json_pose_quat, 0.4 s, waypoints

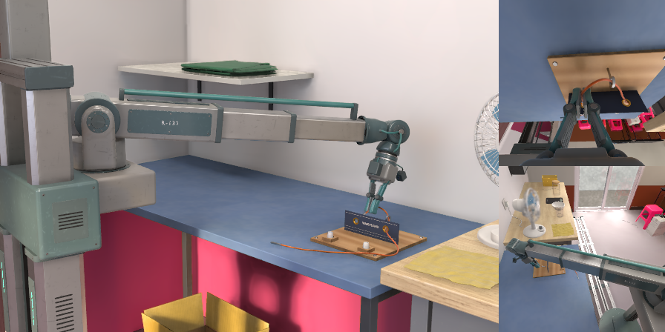R 741 -301 68, -39 -5 -92, 13 -99 0, 3. Base. Camera -646 -1676 622, 56 80 -22, 82 -57 0
{"arm": {"position": [0.741, -0.301, 0.068], "rotation": [0.011, 0.978, 0.066, -0.199], "gripper": 0.003}, "base": [0.000, 0.000, 0.000]}

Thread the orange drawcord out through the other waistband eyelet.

{"arm": {"position": [0.741, -0.303, 0.068], "rotation": [0.014, 0.977, 0.074, -0.199], "gripper": 0.000}}
